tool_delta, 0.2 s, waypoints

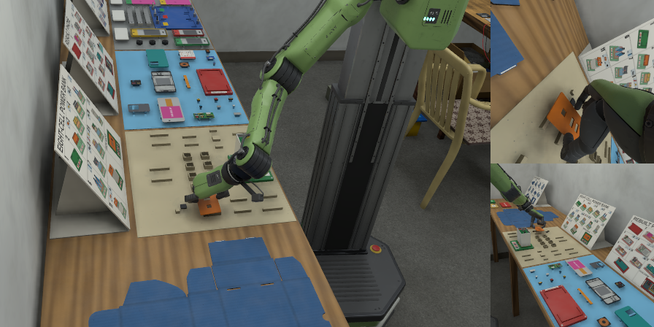R -14 889 1045, -5 85 52, -97 9 -24, 30, tips 15 15 111, 16 77 110, 6 44 66, -10 42 59. Base. Camera 922, 6 59 81, 99 -10 0

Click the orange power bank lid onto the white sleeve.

R499500497500500500485t501513497i501488496m500501499r500501499 B500500500
